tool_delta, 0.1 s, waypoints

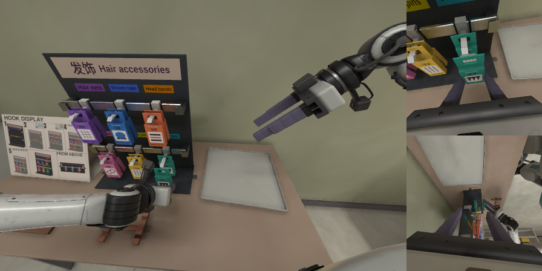R 161 223 319, -63 76 14, -32 -9 -94, 73. L -152 486 296, 5 76 64, 100 -1 -8, 57. Base. Head -18 38. Camera 577, 0 62 79, 100 0 0

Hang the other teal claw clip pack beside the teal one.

R500500500499501500500 L495493502501500500496 B500500500 E503499
